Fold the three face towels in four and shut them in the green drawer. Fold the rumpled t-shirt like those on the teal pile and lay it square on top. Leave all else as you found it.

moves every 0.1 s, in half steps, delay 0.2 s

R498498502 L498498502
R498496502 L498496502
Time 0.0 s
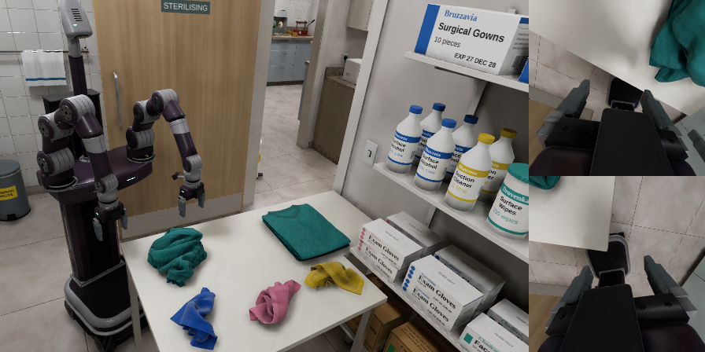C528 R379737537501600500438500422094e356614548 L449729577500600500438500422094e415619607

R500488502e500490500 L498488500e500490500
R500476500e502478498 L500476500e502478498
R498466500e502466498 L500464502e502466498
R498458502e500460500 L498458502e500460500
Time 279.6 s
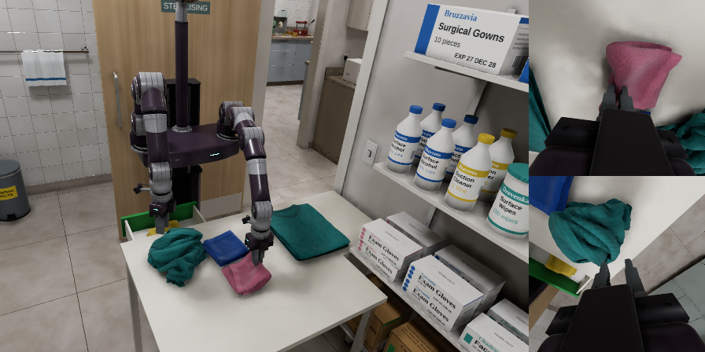C528 R437701505500600500489500401030e422585540 L522733511502600495411500454011e504629564

L477450492
L484448497
L491446502
L495444507
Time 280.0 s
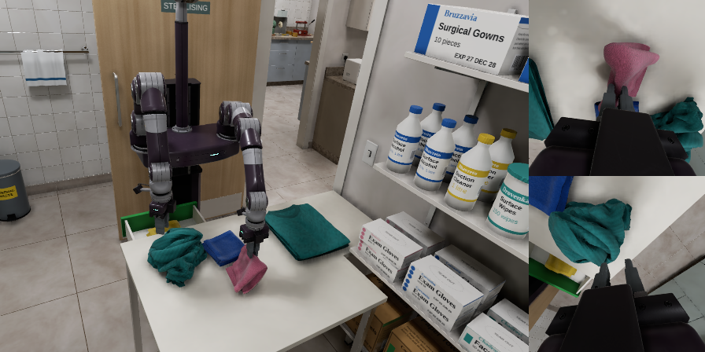C528 R437701505500600500489500401030e422585540 L517723509502600495411500454011e501622564

L496444509
L496444509
L494446509
L497456507
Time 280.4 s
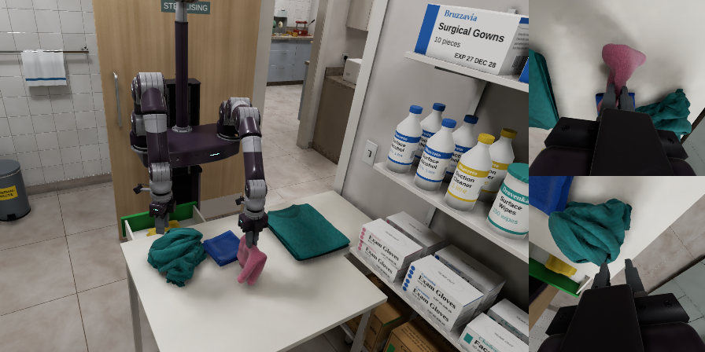C528 R437701505500600500489500401030e422585540 L515710510502600495411500454011e500610567

L499468506
L499484504
hold
hold
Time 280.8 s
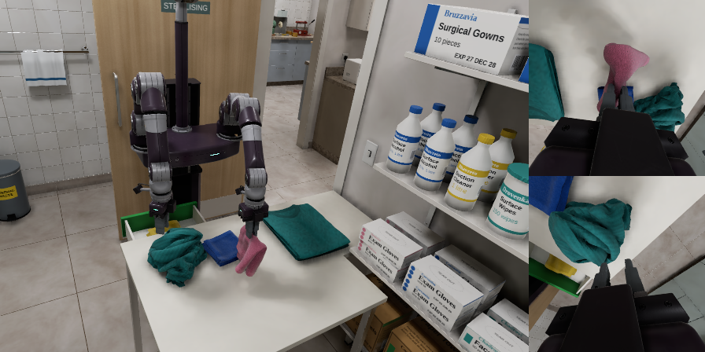C528 R437701505500600500489500401030e422585540 L514702511502600496411500454011e499605569

hold
R508498510500504500512 L514494515
R517500519500506500500 L531490530500498500500
R525502527500510500500 L547484543502496500500
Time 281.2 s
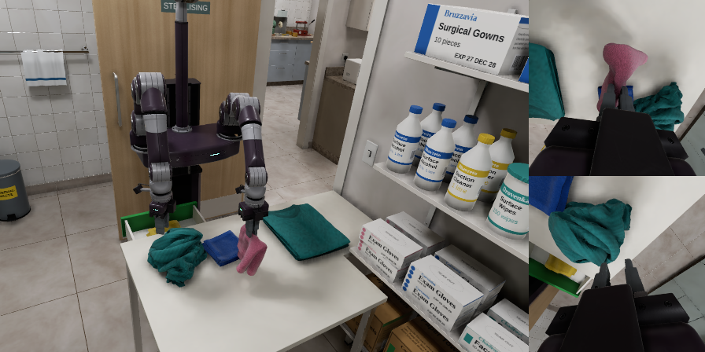C528 R437701505500600500488500401031e422585540 L515702511502600496411500454011e499604569

R533502533500512500500 L559482554502494500500
R534502535500512500500 L565480557
R534502535500512500500 L563480557502496498500
R536504533500514500500 L559482556502494498500
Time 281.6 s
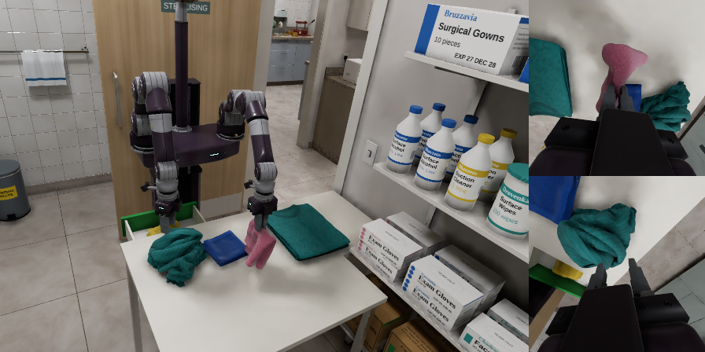C528 R443702511500600500481500402042e427584543 L526699520502600496412499452011e506598575

R536504533500514500500 L557484553502494500500
R540504536500514500500 L556488551502496500500
R544506537500516500500 L552490550502496498500
R549510542500518500500 L552492550
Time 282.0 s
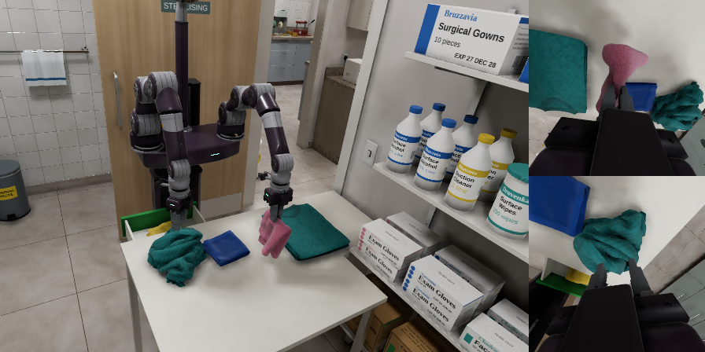C528 R451703518499600500470500404042e432585547 L539695532501600497414500449010e513593582

R555512545500520498500 L552494550502498500500
R560514548498522498500 L550496550
R564516549500524500500 L550496548502498500500
R566520551500522500500 L548494548
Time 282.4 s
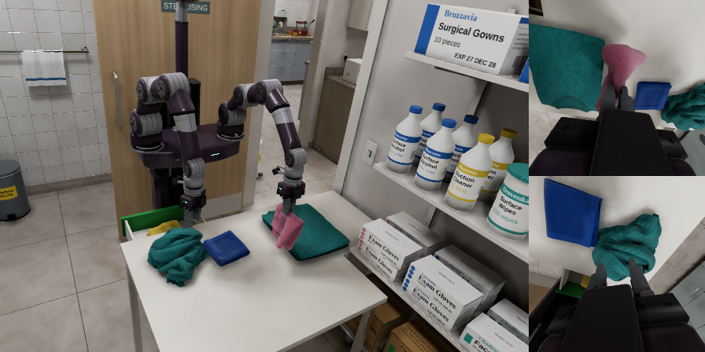C528 R463705527500600500457500410042e441587552 L550694542501600498414500448010e520592587

R566524551500522498500 L544494547502500500500
R566526551500524498500 L539496544
R563526546500522498500 L532496537502498500500
R559530544500522498500 L525498531
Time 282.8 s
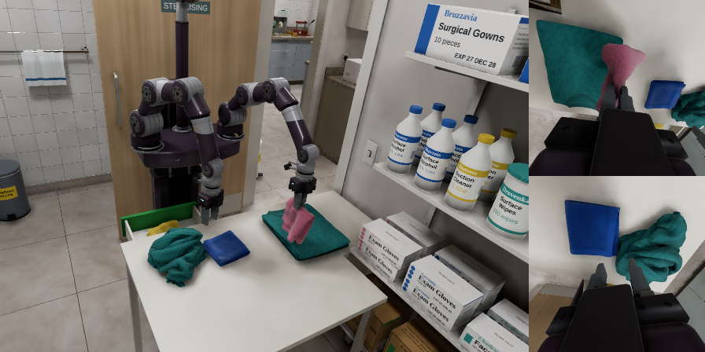C528 R478710538499600500442499419042e451593558 L561694552500600499414500448010e525591593

R552536538500522498500 L518498526
R547546533500520498500 L512498523502500498500
R541554530500516498500 L509496518
R540562528500516498500 L507496516
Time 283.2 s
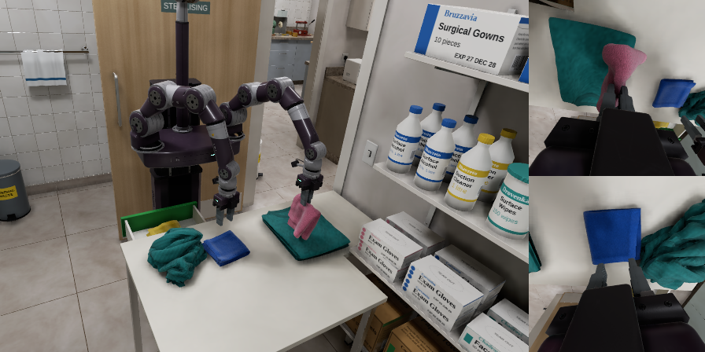C528 R489717546499600500430499428042e458599562 L566694558500600499415500448010e528591595

R536564527500516498500 L505498515500498500500
R528550522500512498500 L502498513
R520534514500508498500 L500498508
R507516505
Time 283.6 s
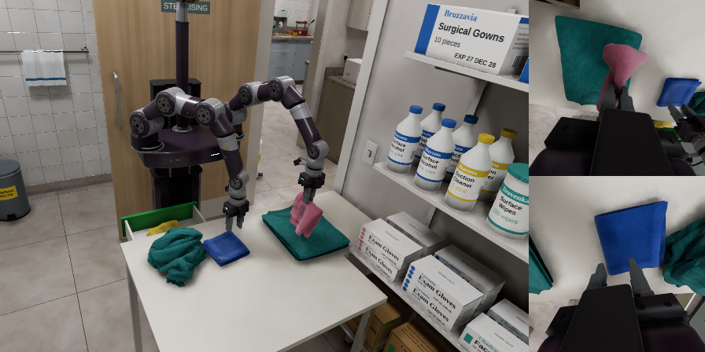C528 R499730553499600500422499438042e467612565 L569694562500600500414500448010e529591597

R500504502
hold
hold
hold
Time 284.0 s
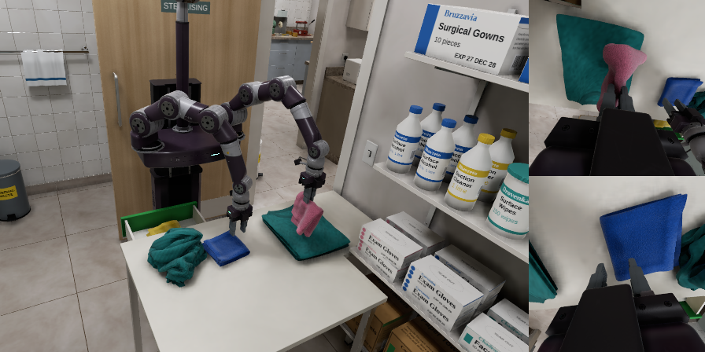C528 R501735555499600500420500440042e469617566 L569694563500600500415500448010e529591597

hold
R496498499
R494498497 L496496501
hold
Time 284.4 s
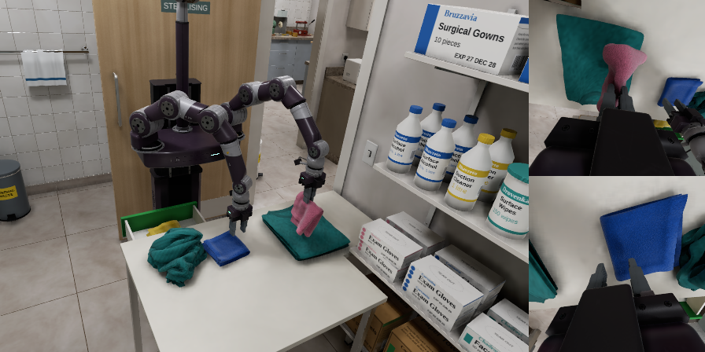C528 R501735555500600500420500440042e469617566 L569694563500600500414500448010e529591597

hold
hold
hold
hold
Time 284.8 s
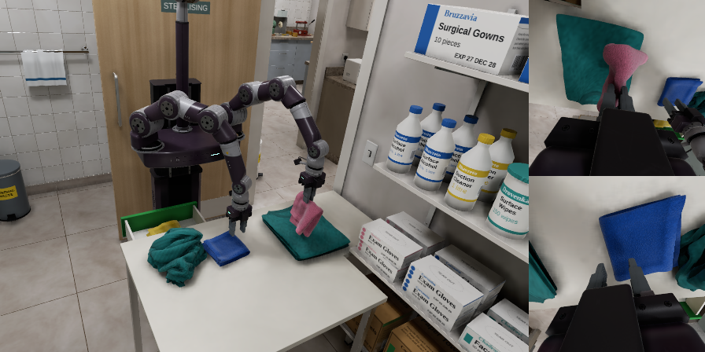C528 R501735554500600500420500440042e469617566 L569693563500600500414500448010e529590597

hold
hold
hold
hold
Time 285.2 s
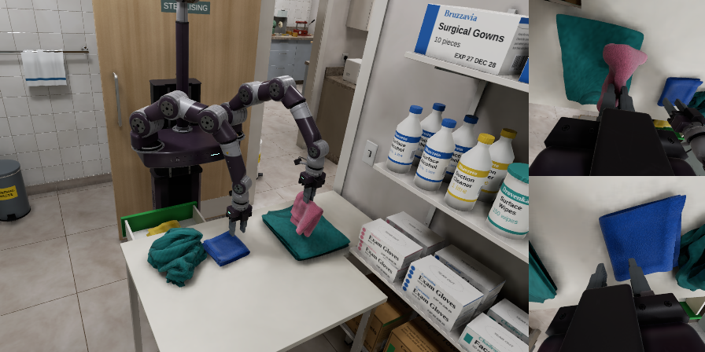C528 R501735554500600500420500440042e469617566 L569693563500600500414500448010e529590597

hold
hold
hold
R500508502
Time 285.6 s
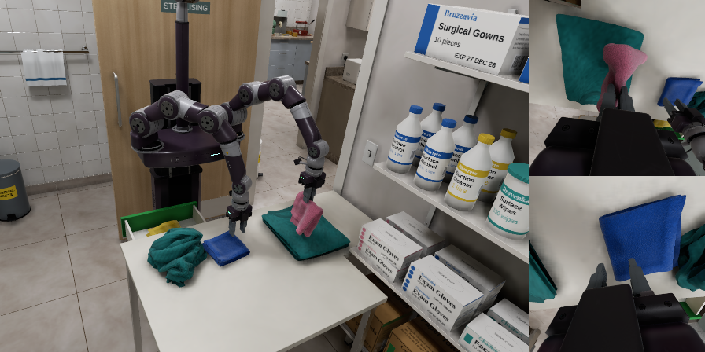C528 R501735554500600500420500440042e469617566 L569693563500600500414500448010e529590597

R500520500
R500528498
R500532498
R502528500498502498500
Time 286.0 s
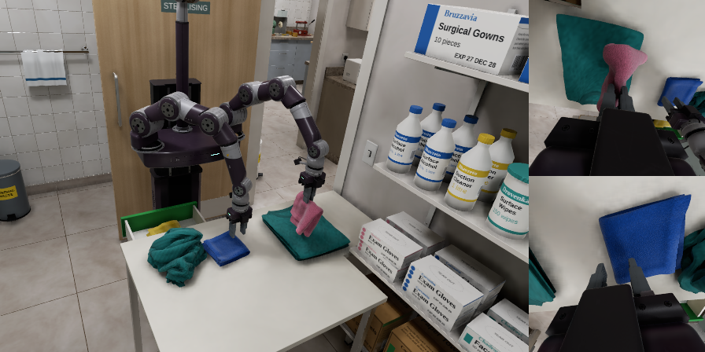C528 R502739554499600500420500440042e470620565 L569693563500600500414500448010e529590597

R500520500
hold
R498502502
R498500502
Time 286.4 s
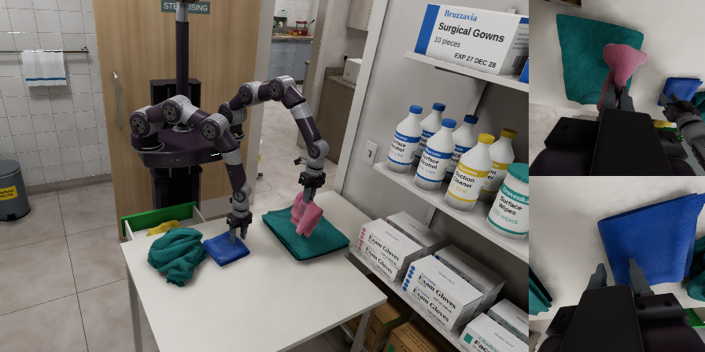C528 R502743554500600500419500441042e470625565 L569693563500600500414500448010e529590597

hold
hold
R498502500
R496506499
R496508499
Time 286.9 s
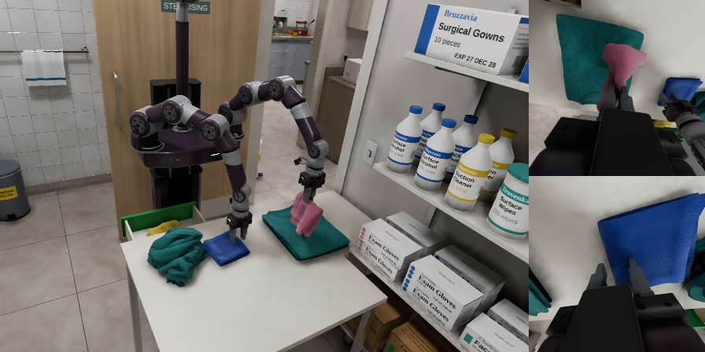C528 R502744554500600500419500441042e470625565 L569693563500600500414500448010e529590597

R498508500
R498508502
R498510502
R498510502500498500500
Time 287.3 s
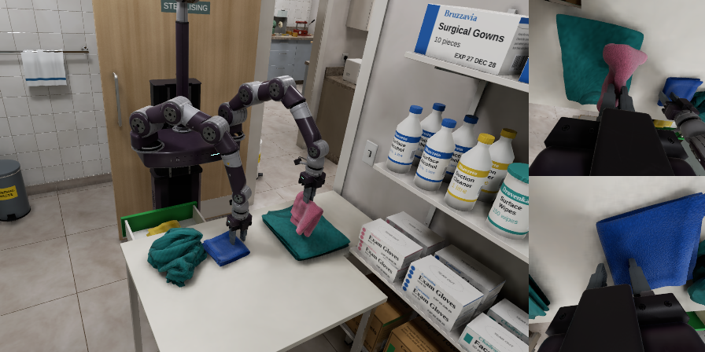C528 R502746554500600500419500441042e471627565 L569693563500600500414500448010e529590597

R498510500
R498510500
R498498500
hold
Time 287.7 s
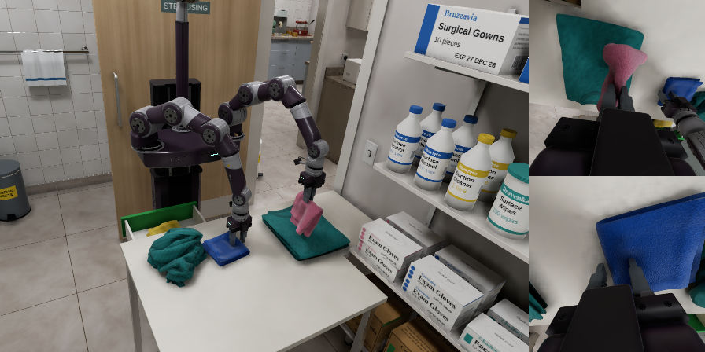C528 R502748554500600499420499441042e471629565 L569693563500600500414500448010e529590597

hold
hold
hold
R498500502
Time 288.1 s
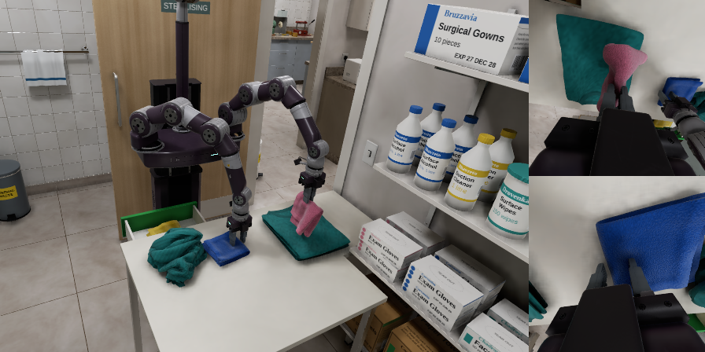C528 R502747554500600499420499441042e471629565 L569693563500600500414500448010e529591597

R498500502500500498460
R496500501502500498460
R496500501502500500464
R498502502
hold
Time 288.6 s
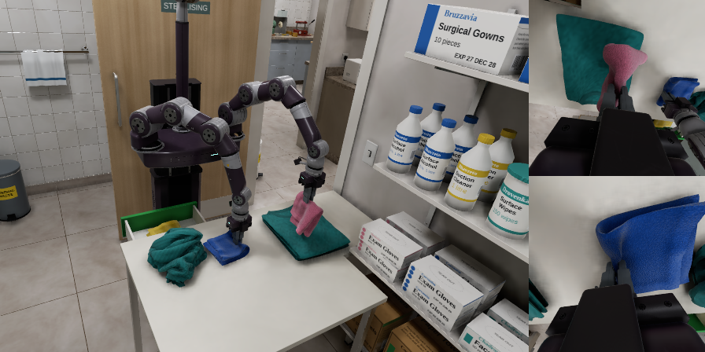C528 R502747554500600500420500440008e471628565 L569693563500600500414500448010e529590597

hold
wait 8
R496488499
R494474499
R492460499
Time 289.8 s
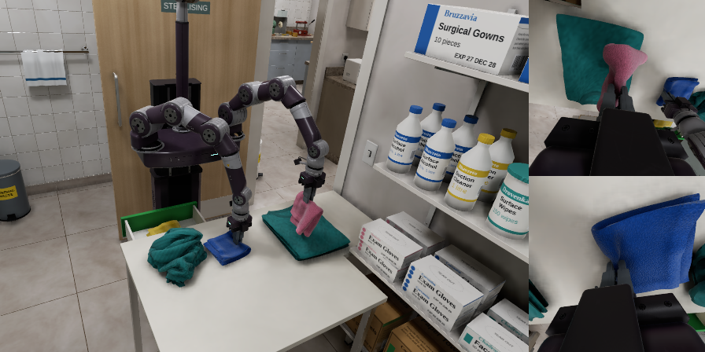C528 R502747554500600500420500440008e471628565 L569693563500600500414500448010e529590597

R491450496
R485446493
R481446490500500500500
R478450486
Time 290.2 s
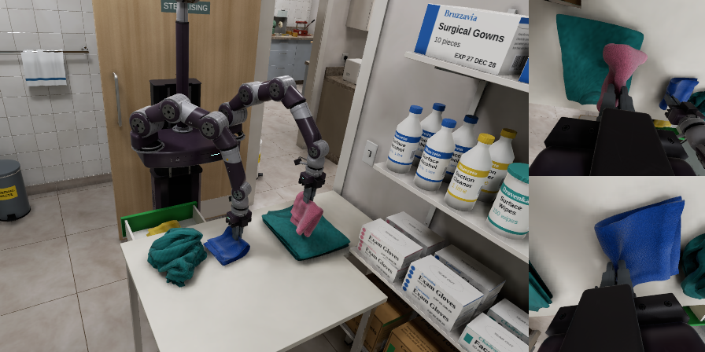C528 R501738553500600500420500441008e468618564 L569693563500600500414500448010e529590597

R475452483
R473450483
R474450485
R480450488500502500500
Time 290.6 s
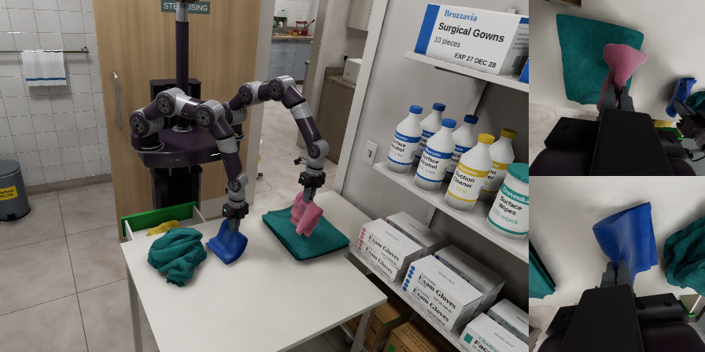C528 R496727550500600500420501440008e464608563 L569693563500600500414500448010e529590597

R485450493
R489448496500504500500
R491446496500506500500
R492444499500506500500
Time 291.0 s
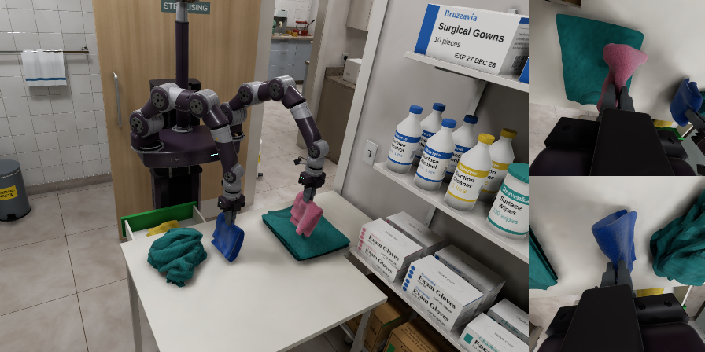C528 R493718547501600500419501441008e460600562 L569693563500600500414500448010e529590597

R492444500500506502500
R492444500500506502500
R492446500500506500500
R492456500500506500500
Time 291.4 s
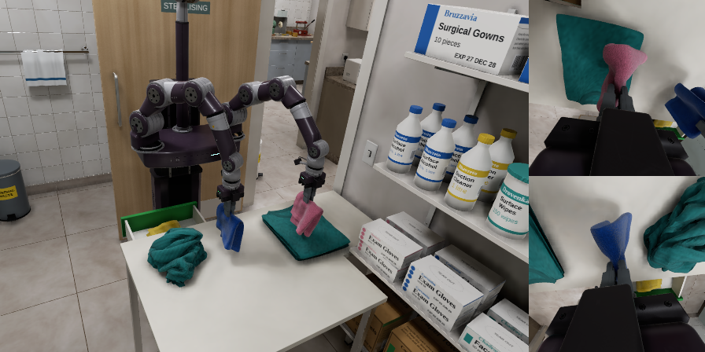C528 R491704547501600500417500445008e454589565 L569693563500600500414500448010e529590597

R494470501
R496486501
hold
R498498500500502500500
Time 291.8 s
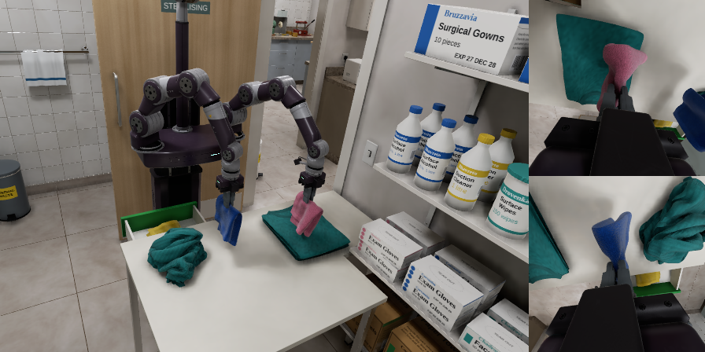C528 R490697547500600500415500447008e450585566 L569693563500600500414500448010e529590597

hold
hold
hold
hold
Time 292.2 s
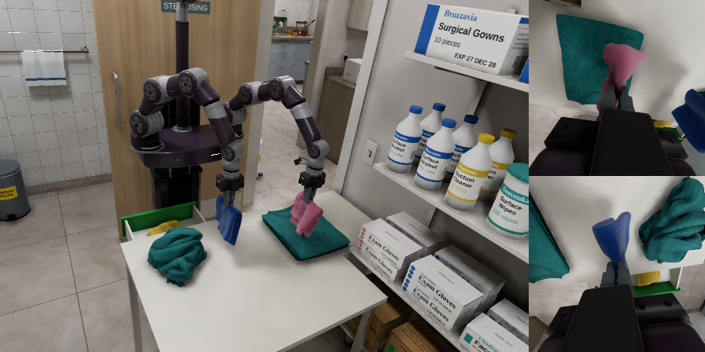C528 R490696547500600500415500448008e450585566 L569693563500600500414500448010e529590597

hold
hold
hold
hold
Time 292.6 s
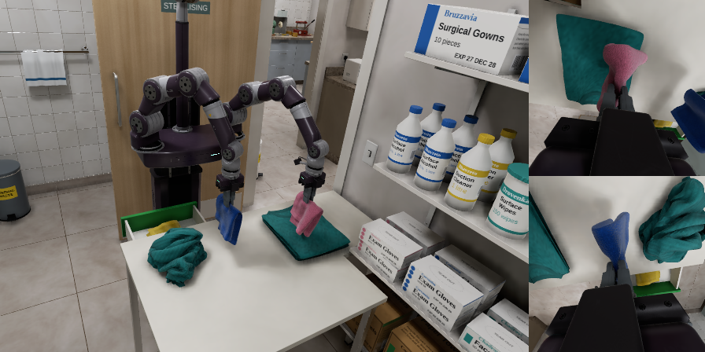C528 R490696547500600500415500448008e450585566 L569693563500600500414500448010e529590597

hold
B499500500
B494499500
B486497500
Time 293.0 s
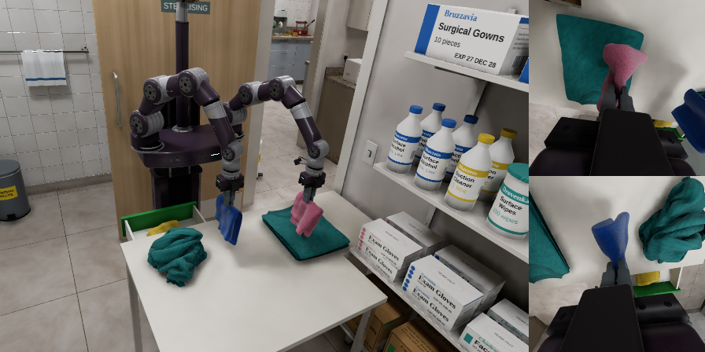C528 R490696547500600500415500448008e450585566 L569693563500600500414500448010e529590598

B476496500
B466494500
B457492499
B449491499
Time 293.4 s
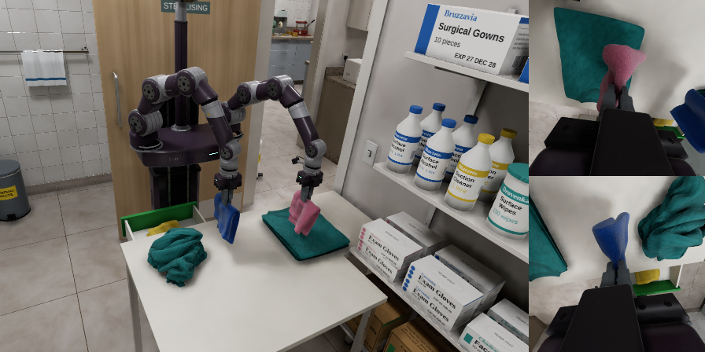C528 R487696550500600500415500448008e446584570 L566694567500600500415500448010e525590602

R496498501 B444490500
B439489500
B436489499
B433488499
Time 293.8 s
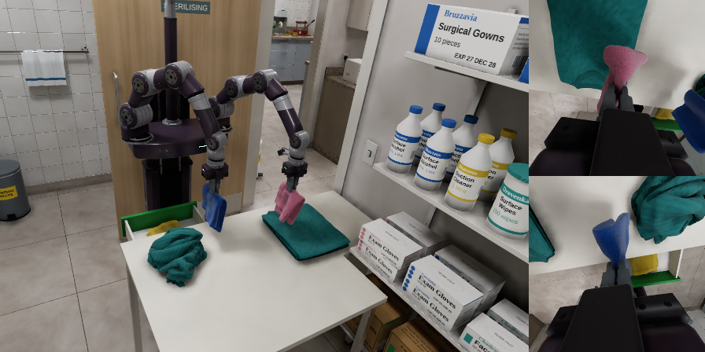C528 R470696570500600500415500448008e427585592 L548693586500600500414500448010e506590623

B433488500
B435488500
B437489499
B442489499
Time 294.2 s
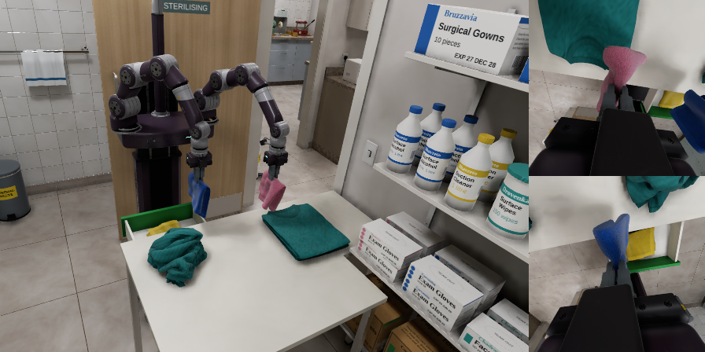C528 R452696589500600500415500448008e412585608 L531693605500600500414500448010e491590640

B448490500
B454492500
B461494500
B470495500
